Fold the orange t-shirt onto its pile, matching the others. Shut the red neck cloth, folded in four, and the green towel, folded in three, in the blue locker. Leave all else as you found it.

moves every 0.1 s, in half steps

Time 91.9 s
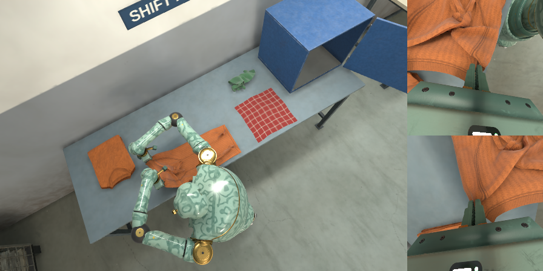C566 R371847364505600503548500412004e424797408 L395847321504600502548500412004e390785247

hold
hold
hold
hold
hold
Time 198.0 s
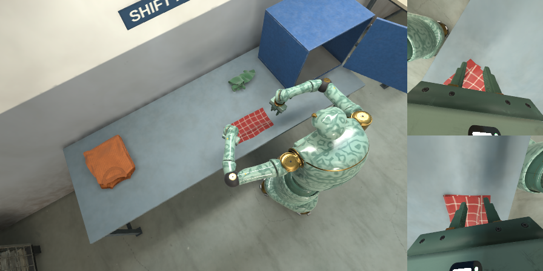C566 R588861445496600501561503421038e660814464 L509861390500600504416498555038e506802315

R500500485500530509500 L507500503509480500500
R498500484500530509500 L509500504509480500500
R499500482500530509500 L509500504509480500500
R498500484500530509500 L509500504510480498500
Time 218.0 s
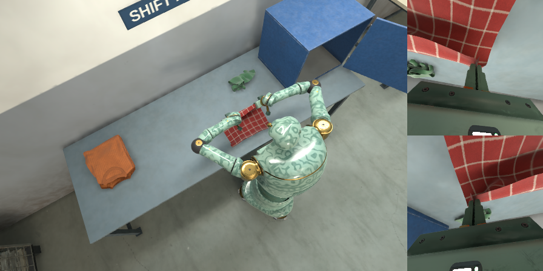C566 R559858464477588542412500452002e641811461 L502858433476587543412500452002e460798363

hold
R501490498 L501490498
R501478498 L503478499
R503464499498500499500 L503464499498500499500
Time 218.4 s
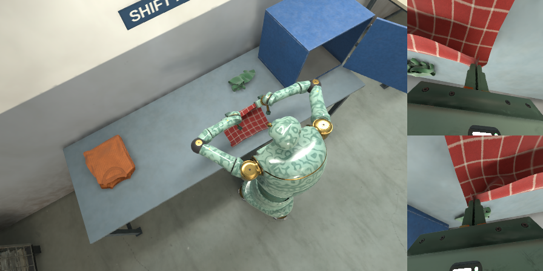C566 R559855464477588542412500452002e641809461 L502855433477587542412500452002e460797363

R503454499 L503452499
R502446501 L502446501498500499500
R500442500498500499500 L502444501498500499500
R500440500 L502442501496500498500
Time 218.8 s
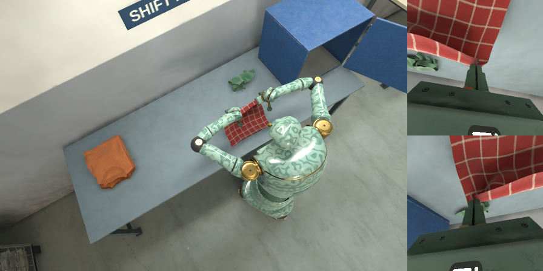C566 R559843464478589541412500452002e641802461 L503843434477588541412500452002e461790363

R500442500498500499500 L503442499
R499444502498500499500 L502444501498500499500
R499446502 L502446501498500499500
R499448502499500497500 L502448501
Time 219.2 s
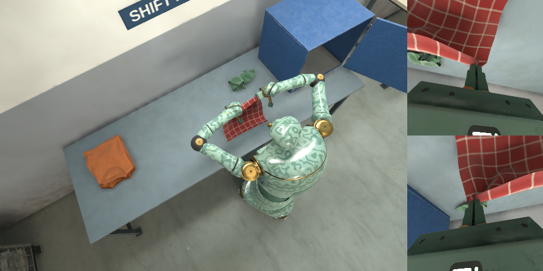C566 R559833465478589540412500452002e641794460 L503833434478589540412500452002e462783362

R500450500 L502450501498500499500
R499450502498500499500 L499450502496500498500
R498450504 L499450502
R498450505 L498450505
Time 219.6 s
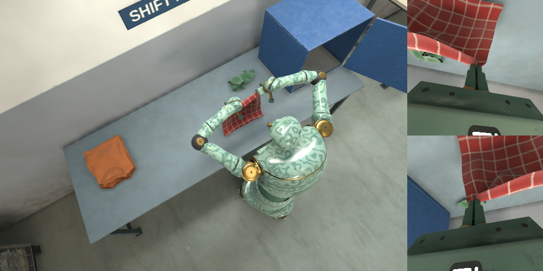C566 R559822465479590539412500452002e640787459 L503822434479590538413500451002e464777361

R496450509 L496450509502500501500
R490446517502500501500e488484497 L490448517
R486446527504500502500e484486497 L486446527504500502500
R480448535504500502500 L483448534504500502500
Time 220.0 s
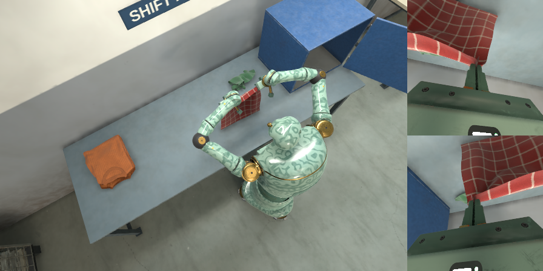C566 R556810470478589540412500452002e638782458 L500810439478589539413500451002e466772361

R478452538504500502500 L479452537504500502500
R477460540504500502500 L477460540504500502500
R477468542505500502500 L477468542505500502500
R478482543505500502500 L477482542505500502500
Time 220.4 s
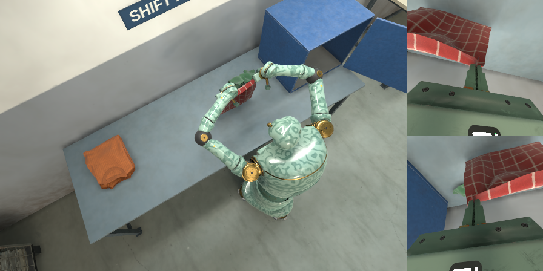C566 R551802479478588541412500452002e632779457 L495802448477588541413500451002e469770365

R477496542505500502500 L477494542505500502500
R474510548506500505500 L474510548505500502500
R473522549506500505500 L473524549507500503500
R480532539 L478532538
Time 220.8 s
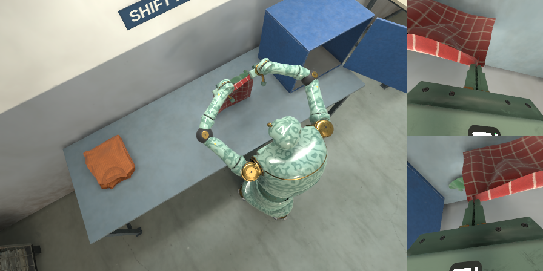C566 R546805489476587544412500452002e627783458 L490805458475586544413500451002e471774370

R486536520504500502500 L488534521
R498538499 L501538498
R511542481498500499500 L511542481498500499500
R518546469495500498500 L516546470496500498500
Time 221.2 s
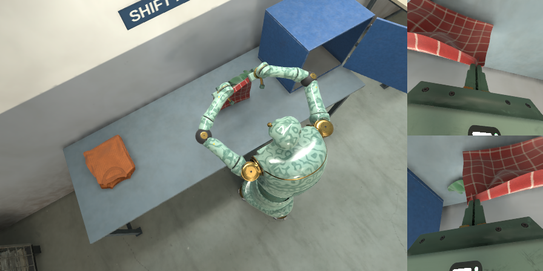C566 R546814488476586544412500452002e628789460 L490814457476586544413500451002e469779370

R520548465495500498500 L517548466495500498500
R520546465495500498500 L520546465495500498500
R519544467495500498500 L519542467495500498500
R517542466495500498500 L519542467495500498500
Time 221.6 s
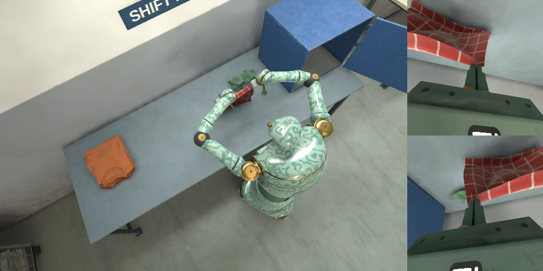C566 R550824481477588541412500452002e633793460 L494824450477588541412500452002e466782368

R517540466 L517542466
R518540464496500498500e516522503 L517540466496500498500
R521540463495500498500 L518538464495500498500
R520538465495500498500 L518538464
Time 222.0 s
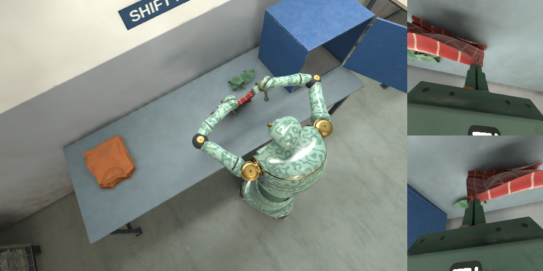C566 R554832475478589539412500452002e637797461 L497832444478589539413500452002e464785366

R520538465495500496500 L521536463496500498500
R521536463 L521538463496500498500
R520538461496500498500 L519540463495500498500
R520538461495500498500 L519538463
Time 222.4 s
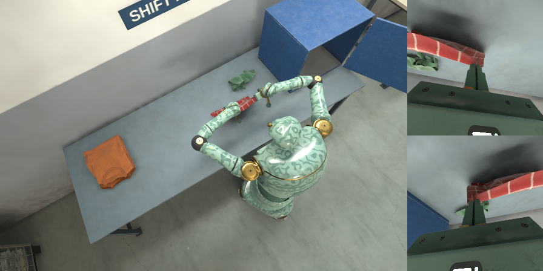C566 R558841466480591537412500452002e640800461 L502841435479591536413500451002e462787364

R521536463 L521536463496500498500
R521536463496500498500 L521538463495500498500
R521538463496500498500 L520538465
R521540463495500498500 L519538463495500496500
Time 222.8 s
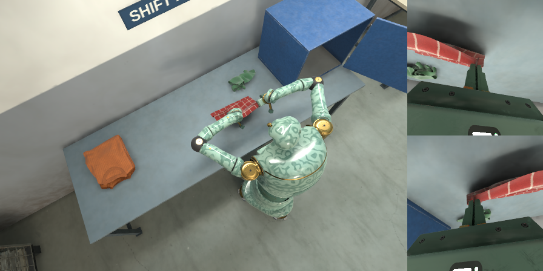C566 R563850459481592535412500452002e642803461 L506850428481592534412500452002e461790363

R518536464493500497500 L519536463495500496500
R519538463494500495500 L521538463495500498500
R521538463495500496500 L521538463493500497500e500524504
R521536463495500498500 L521538463493500497500
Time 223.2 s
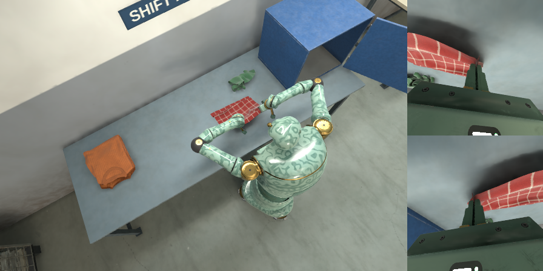C566 R566857452483594531412500452002e643806461 L510857421483594531412500452002e461794363

R520538461493500497500 L519538463495500498500
R519536463495500498500 L519538463495500498500
R521536463495500498500e503528497 L521536463495500498500
R522536462493500497500 L521536463493500497500
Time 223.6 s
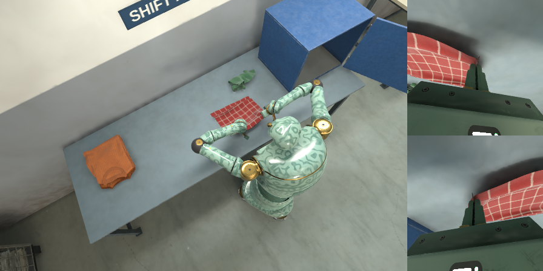C566 R571866443485595526412500452002e644811460 L515866412485595526413500452002e460798364

R522536462493500497500 L521536463495500498500
R521534463495500496500 L520536461495500496500
R522534462495500496500 L520534461494500495500
R520532461493500497500 L520532461493500497500
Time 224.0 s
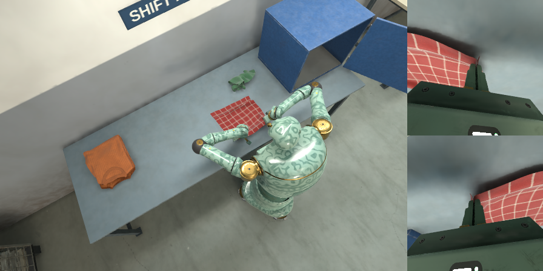C566 R576874435488597522412500452002e644816460 L519874404488597522413500452002e461803364

R518528464493500497500 L520528465495500498500
R516520474495500498500 L516520474495500498500
R511512481 L510512483
R504506491498500499500 L506506492
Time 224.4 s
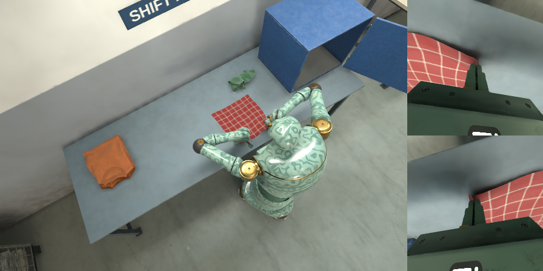C566 R578878430489598519412500452002e645819459 L522878399489598519413500451002e461806366

L502502496
hold
hold
R498490504502500501500 L498490504
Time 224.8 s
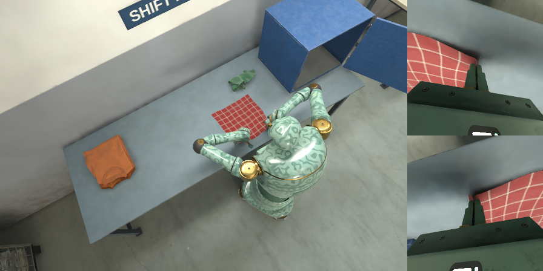C566 R578878430490598519412500452002e645819459 L522878399489598519413500451002e461806366

R496478509504500502500 L496478509502500501500
R492464518504500502500 L491464516504500502500
R487454523505500502500 L488454521505500502500
R487444525507500503500 L487444525507500503500
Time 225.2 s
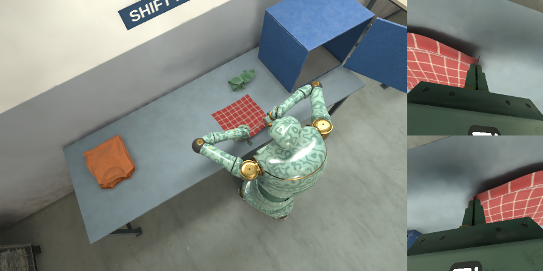C566 R576870434488597522412500452002e644814460 L520870403488597522413500451002e461801365

R487440525507498503500 L486438527507500503500
R487436523507498503500 L487436523506500505500
R488436521507500503500 L489436519506500505500
R491438516507500503500e500460500 L493436516507500503500
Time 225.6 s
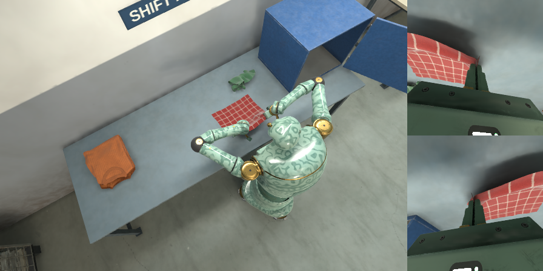C566 R573856439485595527413500451002e644804461 L517856408485595527413500451002e461791363

R493436510507500503500e498460499 L494436513507500503500
R498436505505500502500 L498436505505500502500
R499436502505500502500 L499436502504500502500
R500434500 L500434500503500503500
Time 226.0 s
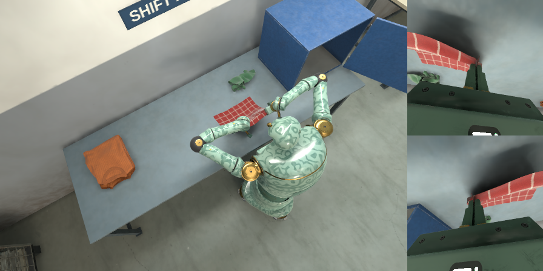C566 R573842440483593531413500451002e645794460 L517842409483594531413501451002e462782360

R501434498504500502500 L501434498503500503500
R501434498 L501432498
R501434498504500502500 L502432496502500501500e506464481
R501434498 L502432496504500502500e506470483
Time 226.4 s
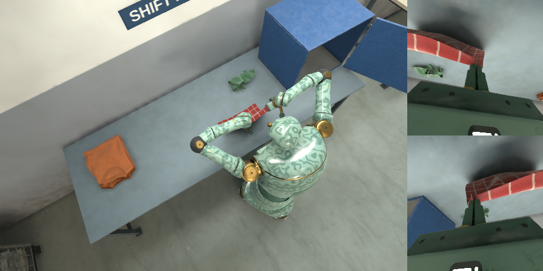C566 R573830440482593533413500451002e646783458 L517830409482593532413500451002e463773356

R502432496504500502500 L502432496504500502500e509464480
R502432496 L502434496504500502500
R502434496504500502500e507462485 L503434497
R502436496e505464485 L502434495502500501500
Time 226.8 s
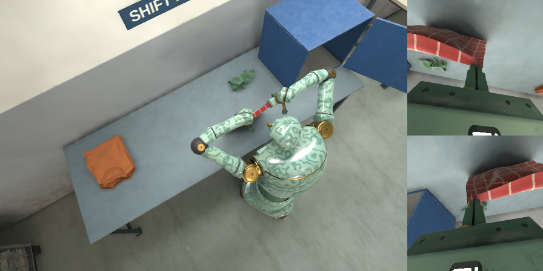C566 R573813439480591535413500451002e647774455 L517814408481592535413500452002e465765351

R504436495e506464483 L503436493502500501500
R508434488502502501500 L505434489
R508438482 L510438483
R509442480 L512442479
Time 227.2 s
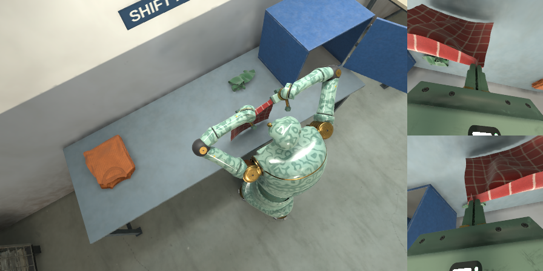C566 R575800436480591536413500452002e649765450 L519800406481591536413501451002e468758346

R512450479 L512448479
R510462483 L509460484
R507474490 L508474488
R502486495 L502488495
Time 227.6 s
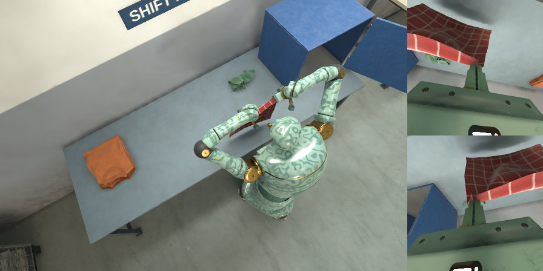C566 R576792433480591536413500452002e650759446 L520793403481591535413500451002e471753343

L501496498
hold
hold
hold
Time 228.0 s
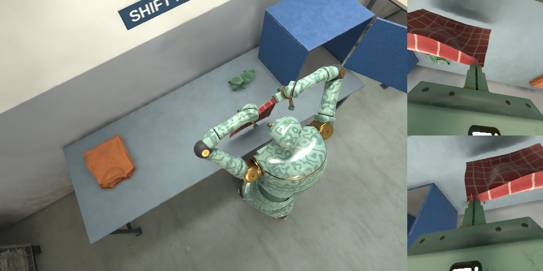C566 R576792433480591536413500452002e650759445 L520792403481592535413500451002e472752342

hold
hold
hold
hold
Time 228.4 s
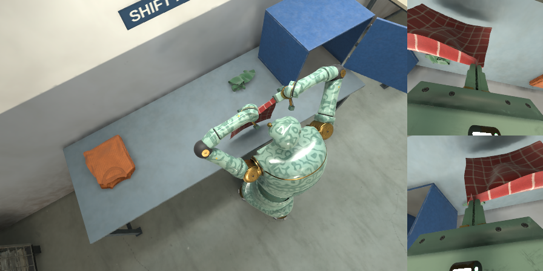C566 R576792433480591536413500452002e650759445 L520792403481592535413500451002e472752342

hold
hold
hold
hold
